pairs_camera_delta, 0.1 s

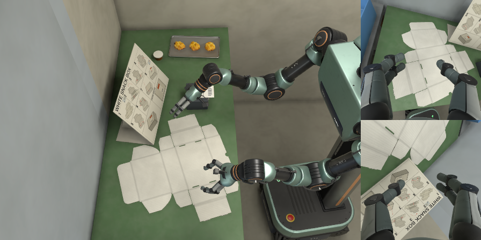R -13 -42 1663, -62 65 44, -34 28 -90, 66, tips 0 -42 146, 12 40 147, -12 40 147. L 104 231 1485, -67 23 70, 6 -93 37, 65, tips 0 42 145, 12 -41 147, -12 -41 147. Base. Camera 2368, -6 -55 -83

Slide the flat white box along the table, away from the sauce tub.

R: position x=+1 y=+9 z=+13 grip=+1 thumb thumb_x=+0 thumb_y=+0 thumb_z=+0 | L: position x=+1 y=+9 z=+13 grip=+1 thumb thumb_x=+0 thumb_y=+0 thumb_z=+0 index index_x=+0 index_y=+0 index_z=+0 middle middle_x=+0 middle_y=+0 middle_z=+0
